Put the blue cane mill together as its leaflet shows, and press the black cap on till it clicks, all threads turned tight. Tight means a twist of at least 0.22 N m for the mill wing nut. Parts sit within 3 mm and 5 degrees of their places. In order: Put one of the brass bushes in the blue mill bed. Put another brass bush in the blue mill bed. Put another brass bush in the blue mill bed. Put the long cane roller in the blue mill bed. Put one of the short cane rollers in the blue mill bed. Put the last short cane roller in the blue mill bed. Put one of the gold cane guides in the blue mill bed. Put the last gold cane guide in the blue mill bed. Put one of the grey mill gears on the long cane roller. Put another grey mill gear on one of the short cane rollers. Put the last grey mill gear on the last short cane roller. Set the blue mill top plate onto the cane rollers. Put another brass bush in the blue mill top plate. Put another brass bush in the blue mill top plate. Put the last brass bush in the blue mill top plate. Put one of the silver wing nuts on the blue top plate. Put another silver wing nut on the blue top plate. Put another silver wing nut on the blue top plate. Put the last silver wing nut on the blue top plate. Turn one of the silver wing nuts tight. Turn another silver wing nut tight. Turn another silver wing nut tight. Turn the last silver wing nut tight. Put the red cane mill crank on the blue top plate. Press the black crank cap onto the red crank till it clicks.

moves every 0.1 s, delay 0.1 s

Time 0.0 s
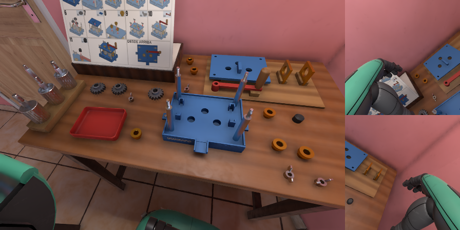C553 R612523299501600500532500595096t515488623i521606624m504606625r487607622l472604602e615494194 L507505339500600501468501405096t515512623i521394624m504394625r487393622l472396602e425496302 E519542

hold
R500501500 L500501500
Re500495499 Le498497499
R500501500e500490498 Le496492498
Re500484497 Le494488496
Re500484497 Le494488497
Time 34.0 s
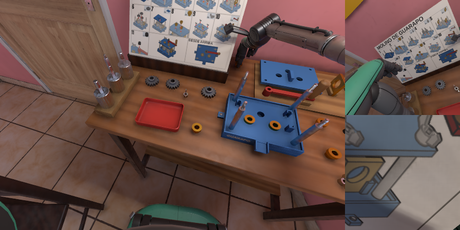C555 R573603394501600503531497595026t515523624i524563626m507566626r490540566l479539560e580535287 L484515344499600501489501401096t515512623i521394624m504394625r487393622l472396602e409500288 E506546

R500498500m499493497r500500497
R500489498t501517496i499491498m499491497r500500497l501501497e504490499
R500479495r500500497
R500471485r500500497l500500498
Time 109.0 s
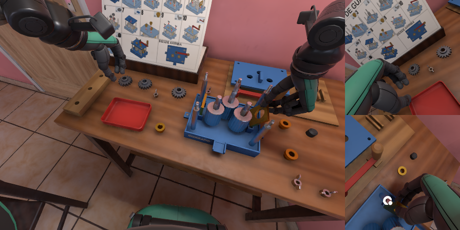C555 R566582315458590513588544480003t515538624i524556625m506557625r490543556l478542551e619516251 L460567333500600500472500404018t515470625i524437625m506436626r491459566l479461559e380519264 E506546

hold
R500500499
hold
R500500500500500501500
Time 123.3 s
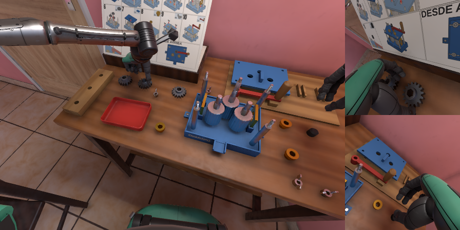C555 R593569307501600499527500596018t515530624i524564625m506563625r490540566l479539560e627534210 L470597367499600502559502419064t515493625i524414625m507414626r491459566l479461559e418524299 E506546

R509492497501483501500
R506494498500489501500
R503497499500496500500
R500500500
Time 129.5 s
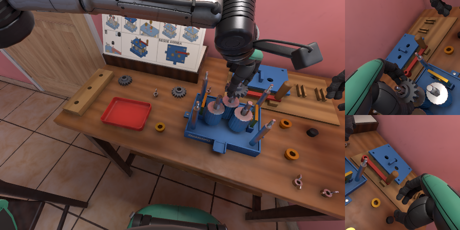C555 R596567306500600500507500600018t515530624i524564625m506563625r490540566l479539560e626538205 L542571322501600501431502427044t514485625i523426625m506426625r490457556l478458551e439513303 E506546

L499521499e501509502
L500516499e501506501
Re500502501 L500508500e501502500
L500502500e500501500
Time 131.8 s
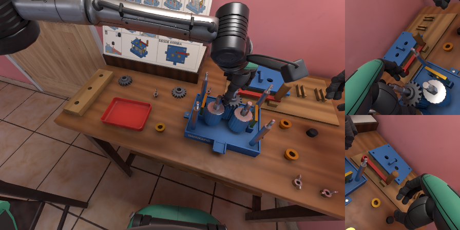C555 R596567306500600500507500600018t515530624i524564625m506563625r490540566l479539560e626539205 L542574322501600501431502428064t514493625i524415625m506414626r490459565l478461558e439515303 E506546

L483475515500514500500e477496496
L477486519500518500500e472503496
L474492522500520499500e471509496
L472497523500520499500
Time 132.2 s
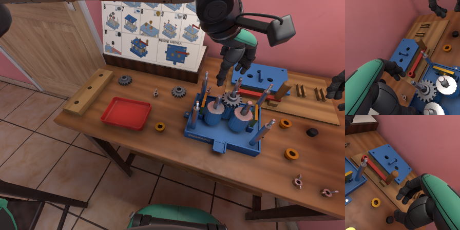C555 R596567306500600500507500600018t515530624i524564625m506563625r490540566l479539560e626539205 L537564326501600502421502438064t514493625i524414625m506413626r490460566l479461559e431513302 E506546

L471501524500520500500
L471505524500520500500
L471507525500520500500
L471510525500519500500
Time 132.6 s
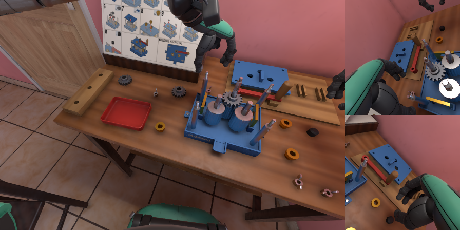C555 R596567306500600500507500600018t515530624i524564625m506563625r490540566l479539560e626539205 L524563337502600501406502466065t514493625i524414625m506413626r490460566l479461559e421519300 E506546

L471512524500519500500
L472516522500520500500
L474520522500520500500e505515502
L477526519500519500500
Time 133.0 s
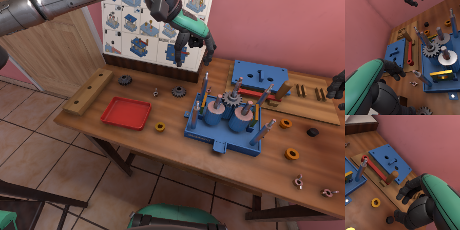C555 R596567306500600500507500600018t515530624i524564625m506563625r490540566l479539560e626539205 L512568346502600500400502493065t514493625i524414625m506413626r490460566l479461559e419528300 E506546

L481535516500516500500
L487543510501511501500
L494546505501506501500
L499541501e504516499
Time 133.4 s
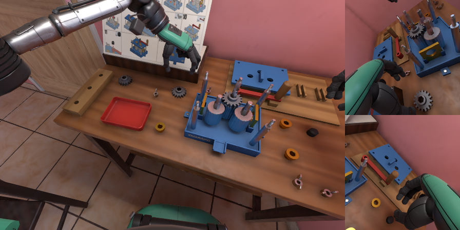C555 R596567306500600500507500600018t515530624i524564625m506563625r490540566l479539560e626539205 L505582353502600499401502515065t514493625i524414625m506413626r490460566l479461559e422535301 E506546

L500535500500500500500e503512499
L500523500
L500511499
hold
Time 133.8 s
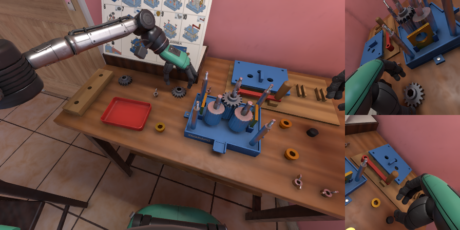C555 R596567306500600500507500600018t515530624i524564625m506563625r490540566l479539560e626539205 L504596354502600499401502517065t514493625i524414625m506413626r490460566l479461559e424541301 E506546

hold
hold
hold
L500509501500501500500
L500517501
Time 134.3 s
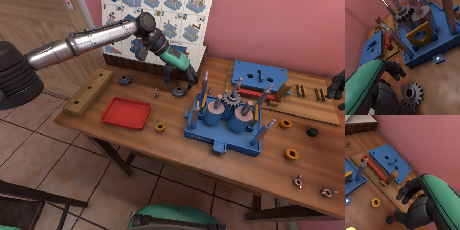C555 R596567306500600500507500600018t515530624i524564625m506563625r490540566l479539560e626539205 L504597353502600499401502517065t514493625i524414625m506413626r490460566l479461559e424541301 E506546

L500520501500501500500
L499515501t501498500i500503500m500503500
L500510500t501496500i500505500m500505500
L500505499i500505500m500505500
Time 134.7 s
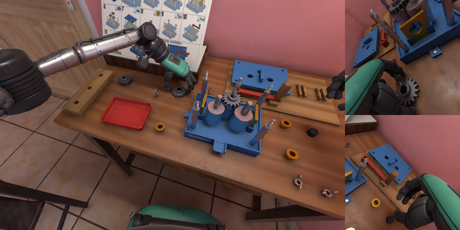C555 R596567306500600500507500600018t515530624i524564625m506563625r490540566l479539560e626539205 L504604354502600499402502518062t515492625i524415625m506415626r490460566l479461559e426545300 E506546

Lt500496500i500505500m500505500
L500500500t500496500i500505500m500506500
Lt500496500i500505500m501506500
Lt500496500i500505500m501506500
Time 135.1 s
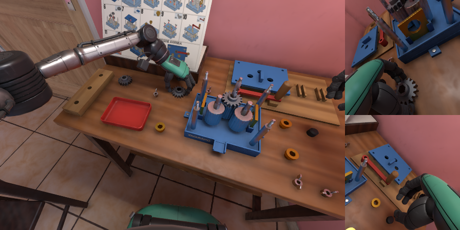C555 R596567306500600500507500600018t515530624i524564625m506563625r490540566l479539560e626539205 L504605354502600499402502518051t515487625i524422625m506422626r490460566l479461559e426546300 E506546

Lt500496500i500505500m500500499
Lt500498500i500501500m500502499
Lt500491498i499503499m500505498r500500499l500500499
Lt501485498i499507499m500509498r500500497l500500497
Lt501483497i499508499m500509498
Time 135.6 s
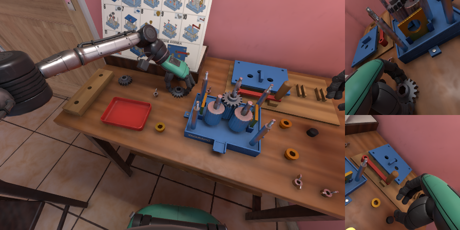C555 R596567306500600500507500600018t515530624i524564625m506563625r490540566l479539560e626539205 L504605354502600499402502518046t515485624i524425625m507424625r490460565l479461559e426546300 E506546

Lt501482497i499509499m499510498r500500497l501500497
L500498500r500500497
L500490500i499509498m500510498l500499498
L500479500r500500497l500500498
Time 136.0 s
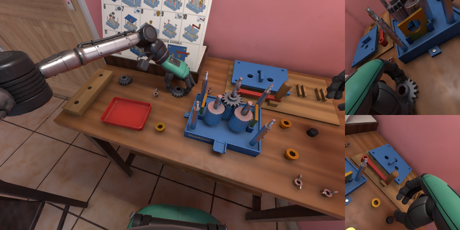C555 R596567306500600500507500600018t515530624i524564625m506563625r490540566l479539560e626539205 L504605354502600499402502518044t515484624i524425625m506425625r490460562l479461555e426546300 E506546

L500466500
L500457500r500499497l500499498e496479502
L500449500e496475503
L502446498e497475502
